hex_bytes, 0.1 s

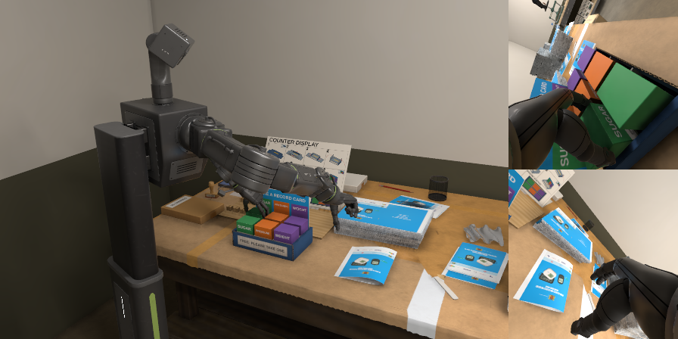R 259 632 1325, 24 97 0, 71 -17 69, 67, tips 13 -1 104, 20 79 105, 5 79 105, -8 34 55, -18 32 50. L -20 770 1700, 14 95 29, -85 -3 52, 68, tips 13 0 105, 20 -81 106, 5 -80 106, -8 -36 47, -18 -35 43. Base. Camera 1672, -1 33 95, 100 3 0

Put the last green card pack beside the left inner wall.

8008008008008008002C480080080080080080080080080080080080080080080080080080080080080022F8008008008008008008007F2800800800800800800800800800800
